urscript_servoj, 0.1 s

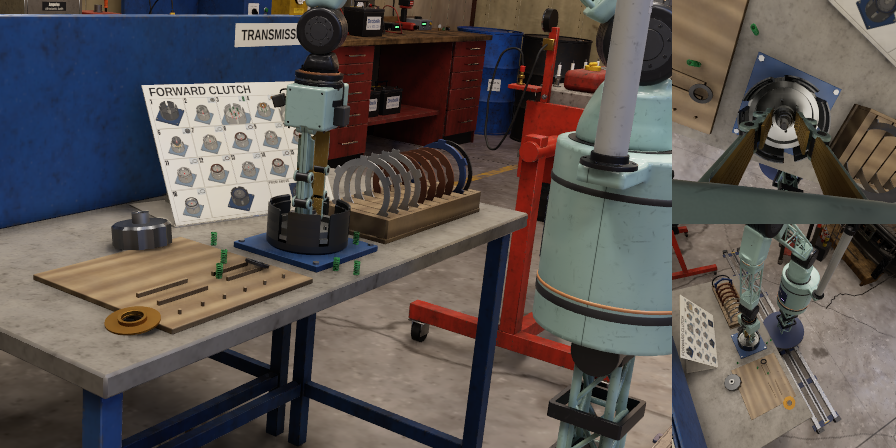R joints -27 44 132 -1 4 12, 529 253 71, 0 0 -100, 26 -96 0, 44. Torso joints 241. Camera -522 1673 535, 55 -79 -27, -81 -59 8
servoj([-0.4686, 0.7667, 2.3086, -0.0108, 0.0654, 0.2116])
rq_move(192)
set_torso([0.241])

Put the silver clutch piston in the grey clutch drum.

servoj([-0.4677, 0.7675, 2.3064, -0.0072, 0.0667, 0.2072])
rq_move(204)
